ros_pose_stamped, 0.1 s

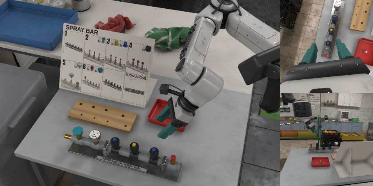R 729 162 234, 53 22 -82, 38 -92 0, 60. Base. Camera 538 836 1102, 25 -65 -71, -94 -33 -3
pose: {position: {x: 0.7287, y: 0.1620, z: 0.2337}, orientation: {x: -0.935, y: -0.187, z: -0.297, w: 0.059}}
gripper: {position: 0.0595}
base: {forward: 0.0000, left: 0.0000, turn_left: 0.000}

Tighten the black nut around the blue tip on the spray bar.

finished: true
